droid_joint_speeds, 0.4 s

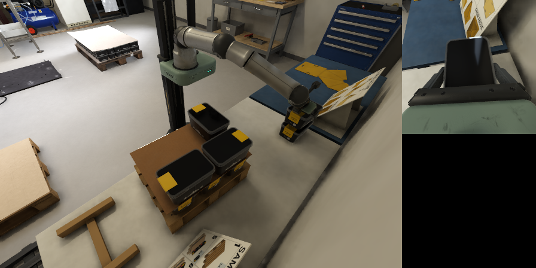R joints 15 75 42 51 7 56 -91, 755 182 917, 7 72 -69, 100 -10 0, 109. Torso joints 569. Base. Camera 924 -679 1484, -51 47 -73, 68 74 0

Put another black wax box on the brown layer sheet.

[0.53, -0.55, 0.05, 0.87, 0.17, -0.46, 0.17, 0.18, 0.000, 0.000, 0.000, 0.000]
